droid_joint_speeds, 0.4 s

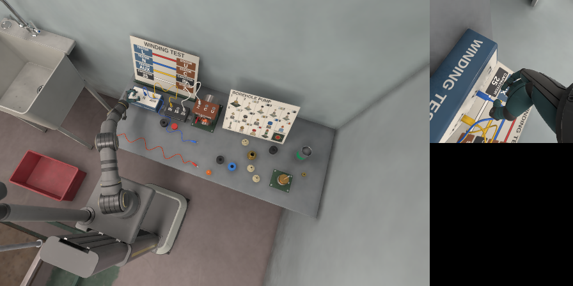R joints -26 67 10 71 48 -46 -113, 671 235 105, 71 -59 -37, 65 76 3, 14, tips 14 21 91, 14 58 92, 5 36 62. Torso joints 596. Base. Camera 127 -429 1416, 30 9 -95, 34 -94 2

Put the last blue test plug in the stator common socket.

[0.37, -0.59, 0.08, 0.69, 0.15, 0.02, 0.20, 0.83, 0.000, 0.000, 0.000, 0.000, 0.000, 0.000, 0.000, 0.000, 0.000, -0.001, 0.000, 0.000, 0.000]
